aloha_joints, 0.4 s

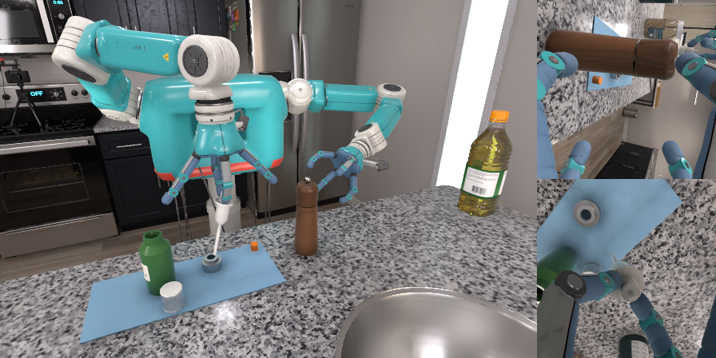R joints 114 27 -101 60 124 -82 44, 541 -63 198, 0 1 -100, 100 8 0, 13, tips 0 -14 123, 93 0 111, 0 13 123, -92 0 112. L joints 33 85 -49 127 -39 11 -21, 420 202 135, 45 -84 -30, 73 15 67, 97, tips 0 56 123, 55 0 123, 0 -55 123, -55 0 123. Torso joints 485. Base. Camera 1014 -120 410, -89 26 -37, 29 96 -3
[0.577, 1.477, -0.849, 2.221, -0.683, 0.200, -0.372, 0.77, 0.000, 0.056, 0.123, 0.055, 0.000, 0.123, 0.000, -0.055, 0.123, -0.055, 0.000, 0.123, 1.984, 0.477, -1.768, 1.047, 2.172, -1.432, 0.768, 0.11, 0.000, -0.014, 0.123, 0.093, 0.000, 0.111, 0.000, 0.013, 0.123, -0.092, 0.000, 0.112, 0.485, 0.000, 0.000, 0.000]

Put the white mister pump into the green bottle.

[0.574, 1.477, -0.846, 2.221, -0.682, 0.201, -0.373, 0.77, 0.000, 0.055, 0.123, 0.055, 0.000, 0.123, 0.000, -0.055, 0.123, -0.055, 0.000, 0.123, 1.972, 0.740, -1.657, 1.169, 2.258, -1.421, 0.678, 0.09, 0.000, -0.013, 0.123, 0.093, 0.000, 0.111, 0.000, 0.012, 0.123, -0.095, 0.000, 0.109, 0.485, 0.000, 0.000, 0.000]
